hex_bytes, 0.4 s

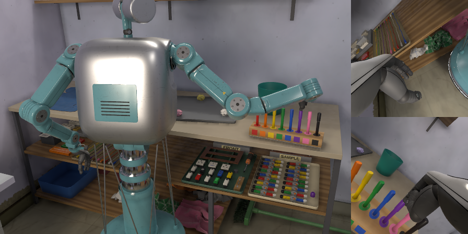R 534 536 1349, 7 93 36, 37 -36 86, 0, tips 21 44 80, 17 46 124, 6 44 75. L -517 893 1494, -4 97 -25, -19 -26 -95, 46, tips 15 -16 124, 21 -77 125, 4 -77 125. Base. Camera 1456, -1 38 93, 100 4 0

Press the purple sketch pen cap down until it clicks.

7C0885695800800800FFF800800800802802806800800800800800800800800800842800800800800800800800800800800800800
